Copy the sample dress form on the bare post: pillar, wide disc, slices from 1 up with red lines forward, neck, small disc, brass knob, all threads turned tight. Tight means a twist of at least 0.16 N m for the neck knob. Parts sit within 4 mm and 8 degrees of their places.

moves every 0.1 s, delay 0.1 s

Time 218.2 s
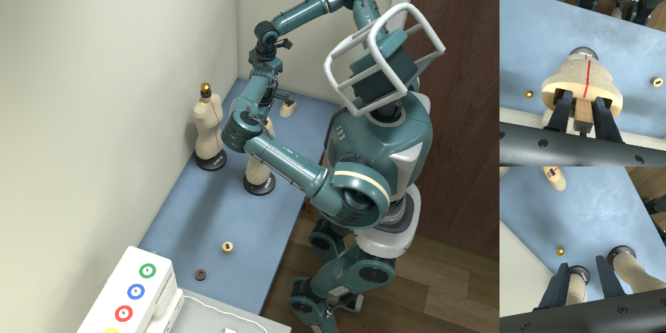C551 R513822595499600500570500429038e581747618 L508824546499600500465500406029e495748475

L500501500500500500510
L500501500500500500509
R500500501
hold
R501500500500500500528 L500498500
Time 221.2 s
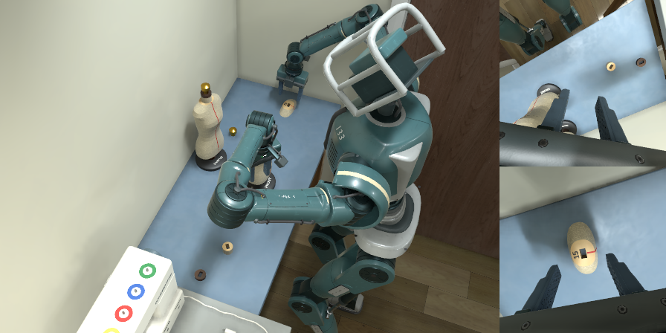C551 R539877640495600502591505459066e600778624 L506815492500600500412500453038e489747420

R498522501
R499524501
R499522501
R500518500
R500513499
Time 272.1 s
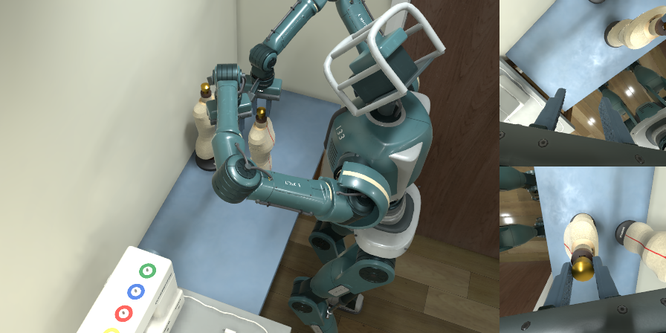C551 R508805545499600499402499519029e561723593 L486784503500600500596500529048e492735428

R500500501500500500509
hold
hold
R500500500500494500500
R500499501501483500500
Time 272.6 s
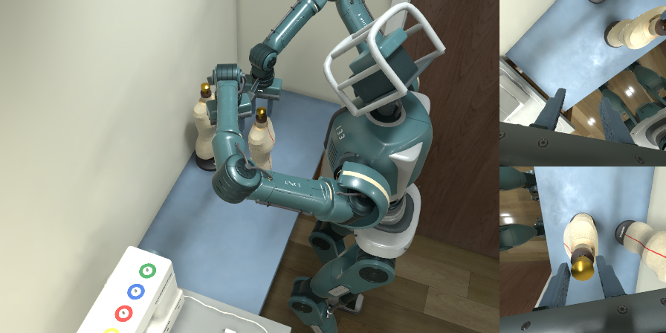C551 R508805545499600499402499519038e561723593 L486785503501600500596499529048e492735428

R500499502501470500500
R499499501500457500500e498511509
R499500500500448500500
R500500499500444500500
R500501499500443500500e497514510
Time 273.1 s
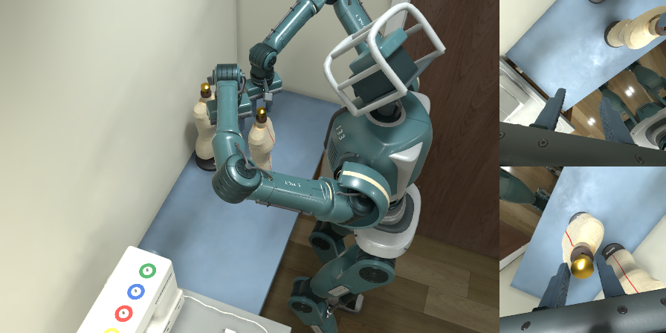C551 R508804546498600499412498452038e560728597 L486785503501600500596499529048e492735428

R500501500500443501500
R500500500500443501500
R500500500500443500500e497513507
R500500500501443500500
R500500499501443500500
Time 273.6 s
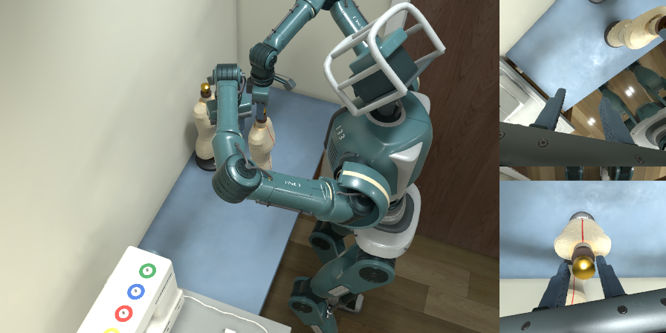C551 R508804546498600498495498400038e558736601 L486784503500600500596500529048e492735428

R500500499500443500500e497512505
R500500500500443500500
R500500500500443501500e498510504
R500500500500443501500
R500500500500443500500
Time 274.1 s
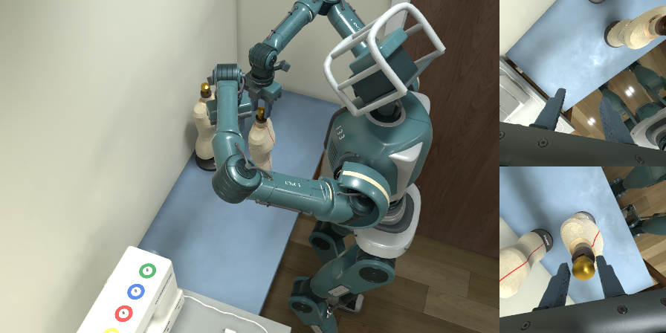C551 R508804546498600498583500444038e557742604 L486784503501600500596499529048e492735428

R500501500501444500500e496509501
R500500500501444501500
R500500499500443501500
R500500500500443500500e497509502
R500500500501443500500
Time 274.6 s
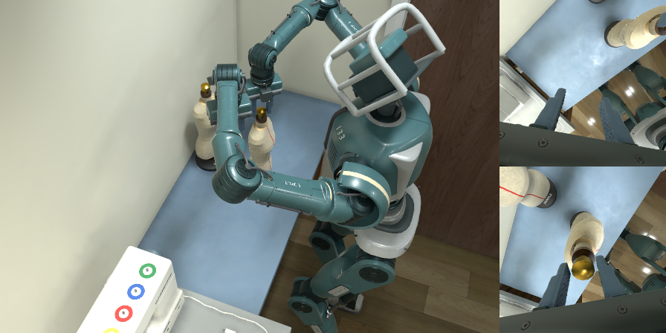C551 R508804545499600498591502541038e555748605 L486784503500600500596500529048e492735428

R500500500501444500500
R501501500500443500500e498508501
R500500500500443500500
R500499500500443501500
R500500500500449501500e498506500
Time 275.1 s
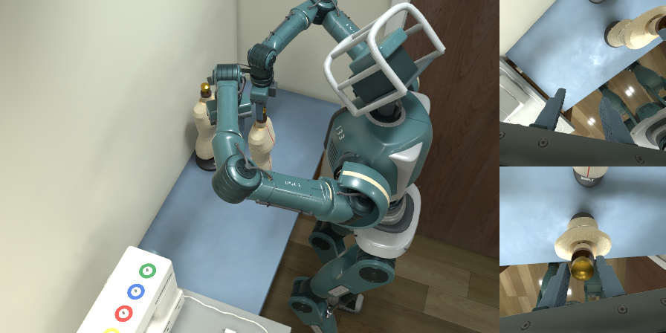C551 R508804546500600499512501599038e554752606 L486785503501600500596499529048e492735428

R500501500500459500500
R500500500500473500500
R500500500500487500500
hold
hold
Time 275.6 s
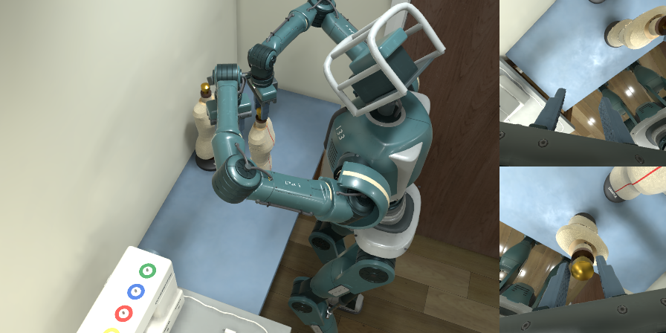C551 R508804546500600499461501592038e553755606 L486784503500600500596500529048e492735428

R500500500500501500487
hold
R500500500500500500500
hold
hold
hold
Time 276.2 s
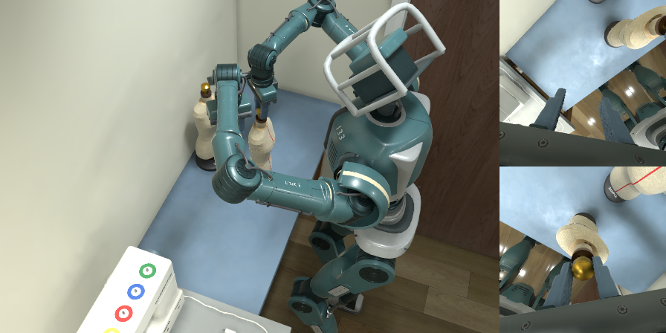C551 R509804546500600499461501592029e553755606 L486784503500600500596500529048e492735428

R500500500500505500500
R500500500500516500500
R500500500500530500500e501494499
R500500500500544500500
R500500500500552500500
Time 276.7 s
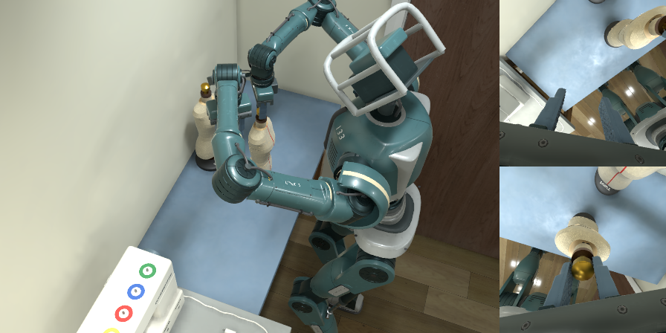C551 R509804546499600499490501600029e553754606 L486784503500600500596500529048e492735428

R500500500500556500500e503491499
R500500500499557500500
R500500500499557500500e503490498
R500500500499557499500
R499500500499557500500
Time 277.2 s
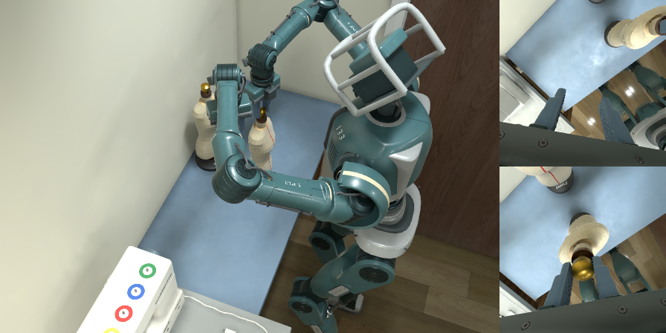C551 R509804546499600499578502562029e555749606 L486784503501600500596499529048e492735428

R499500500500557500500e503490498
R499500500500557500500
R499500500500557500500e504488498
R499500500499557500500
R499500500499557500500e504488497
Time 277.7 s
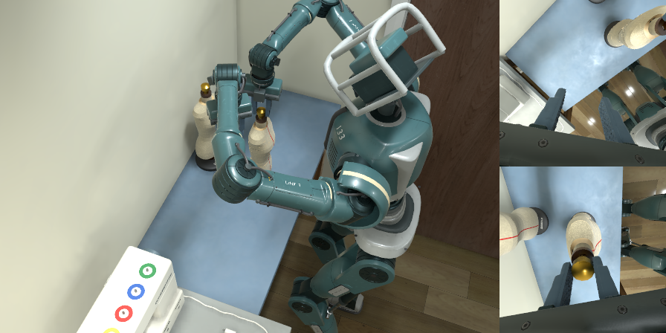C551 R509804545499600498594501466029e556745605 L486784503500600500596500529048e492735428

R499499500500557500500
R499499501500557499500
R499499501499557500500e503488495
R499499501500557500500
R499499501500557500500e504486494
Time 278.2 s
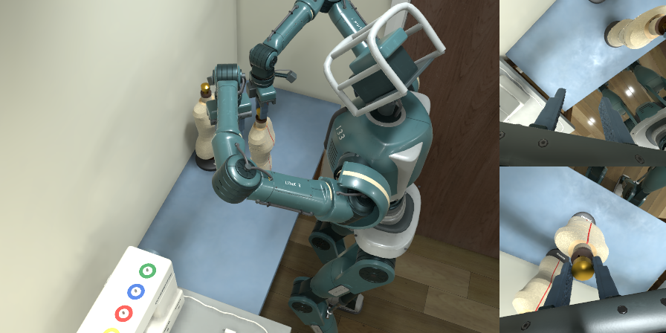C551 R509805545498600499520499402029e557739603 L486784503500600500596500529048e492735428

R499499501500557500500
R499499501500557500500e504486493
R499499501500557500500
R499499502500558500500e504484491
R499499502500557500500
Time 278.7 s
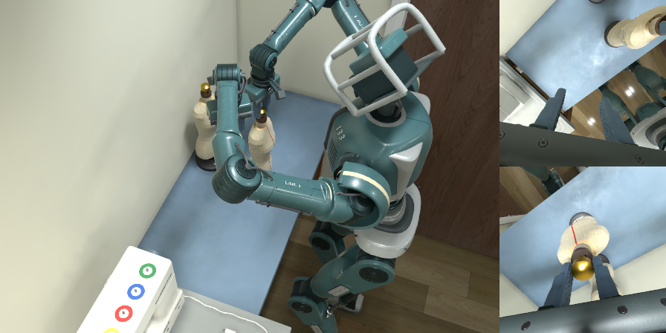C551 R509805545499600499427499432029e559732599 L486784503501600500596499529048e492735428

R499499502500557500500e505484490
R499499502500552500500
R499499502500541500500
R499499502500527500500
R499499502500513500500
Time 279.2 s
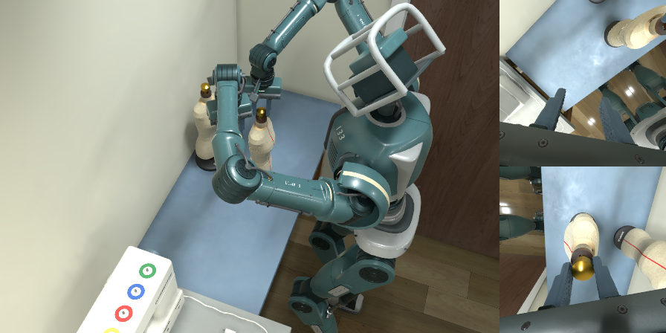C551 R509805545499600499401499512029e560725594 L486784503501600500596499529048e492735428

hold
hold
R500500500500500500500
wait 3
R500500501500500500510
R500500501500500500509
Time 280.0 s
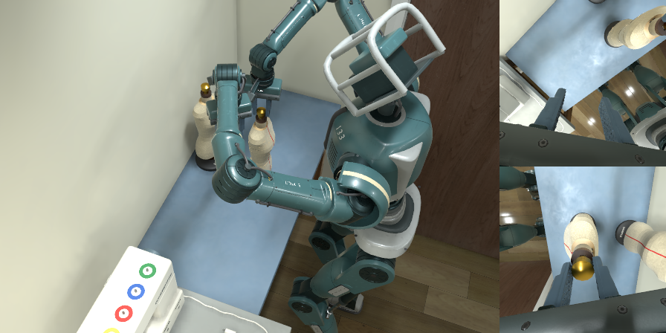C551 R509805545499600499402499519029e561724594 L486784503500600500596500529048e492735428

hold
hold
R500500499500499500500
R500500500500491500500
R500499501501480500500
R500499502501466500500
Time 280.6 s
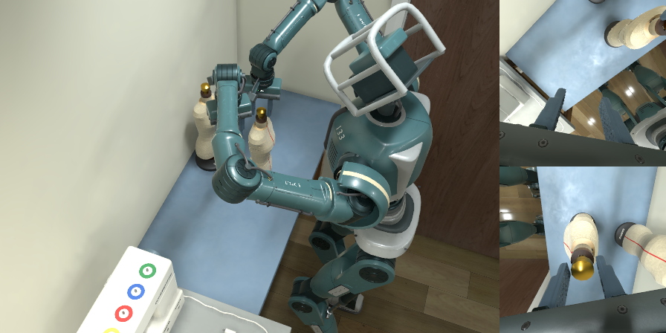C551 R508805545499600499401499511038e561725594 L486784503501600500596499529048e492735428

R499500500500454500500e497512509
R500500500500447500500
R500500500500445500500e497513509
R500500500500444500500
R500500500500444500500
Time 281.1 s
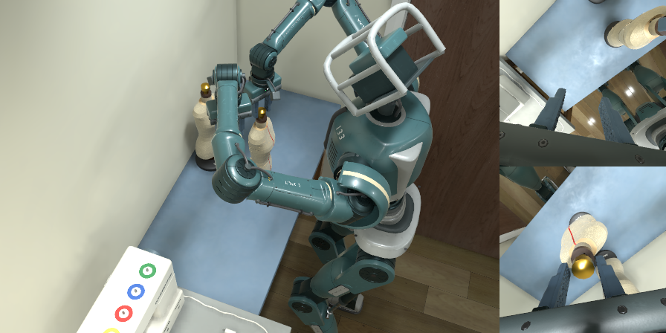C551 R508804546499600499427498432038e559731599 L486784503500600500596500529048e492735428

R499500499500444500500e497513507
R500500499500444500500
R500500500500444500500e498511505
R500501500500444500500
R500500500500444500500
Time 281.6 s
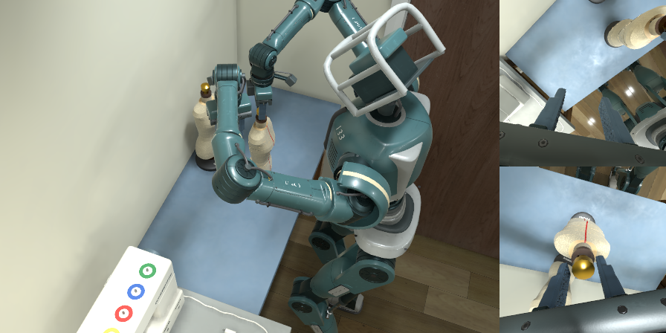C551 R508804546499600498519499402038e558738602 L486785503501600500596499529048e492735428

R500500499500444500500e497510504
R500500500500445501500
R500500500500444501500
R500501500500444500500e497509502
R500500500500444500500
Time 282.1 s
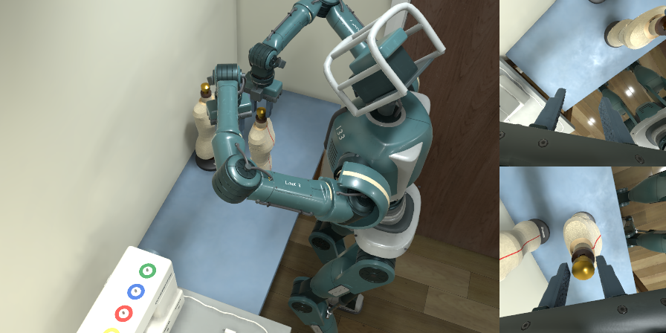C551 R508804546499600498593500463038e556745605 L486784503500600500596500529048e492735428

R500500499501444500500
R500500500500444501500e498508502
R500500500500444500500
R500500500500444500500
R500500500500444500500
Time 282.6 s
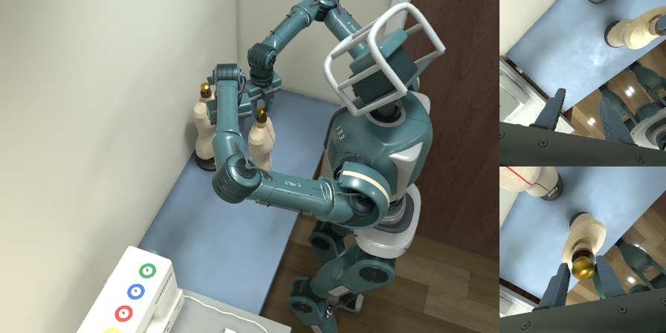C551 R508804546500600498581501559038e555749605 L486784503500600500596500529048e492735428

R500500500500444501500e498507501
R500500500500444501500
R500500499500445500500
R500500500500452500500e498506500
R500500500500463500500
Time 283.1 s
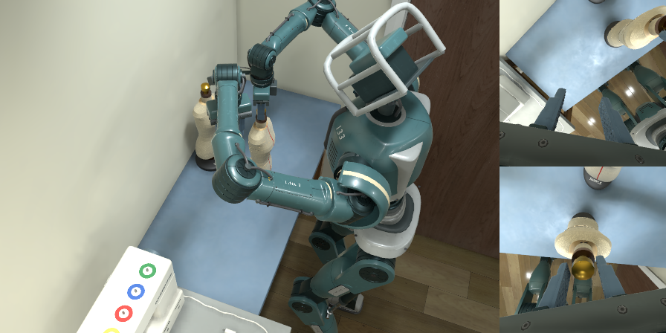C551 R508804546500600499496501600038e553754606 L486785503500600500596500529048e492735428

R500500500500478501500
R500500500500491500500
R500500500500498500500
R500500500500500500487
hold
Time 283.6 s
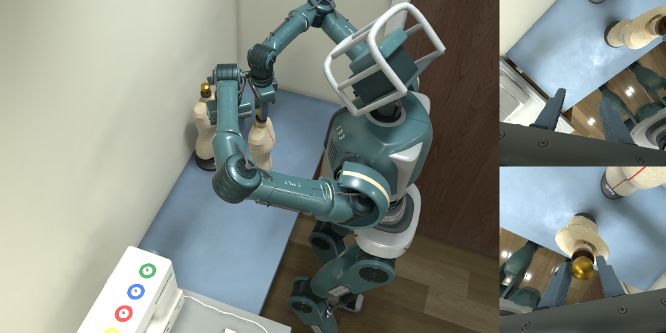C551 R508804546500600499468501595037e553755606 L486784503501600500596499529048e492735428

hold
hold
hold
R500500500500508500500
R500500500500519500500
R500500500500534500500e501495499
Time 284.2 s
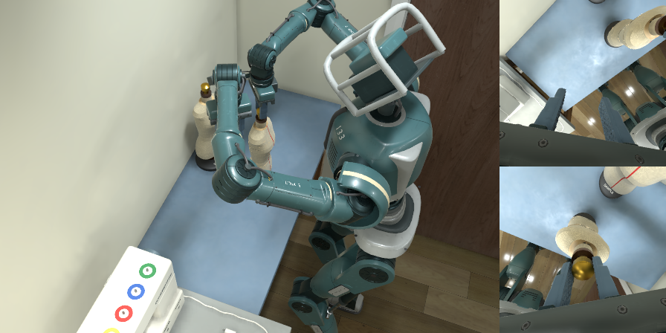C551 R508804546500600499476501597029e553755606 L486784503500600500596500529048e492735428

R500500500500547500500
R500500500500554500500e503490499
R500500500500555499500
R500500500500555499500
R500500500500556500500e503491499
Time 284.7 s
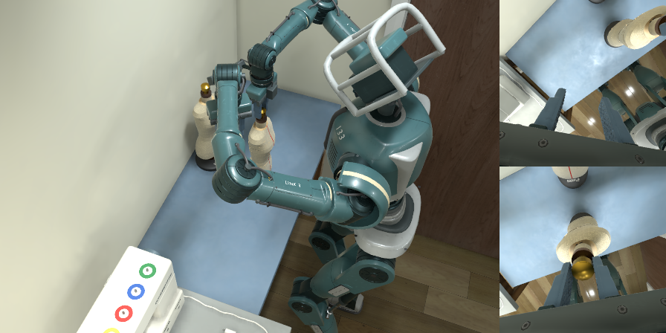C551 R508804546500600499558501581029e554751606 L486784503501600500596500529048e492735428

R500500500500557500500
R500500500500556500500e503489498
R500500500500556500500
R500500499500556500500e503490498
R499500500500556500500
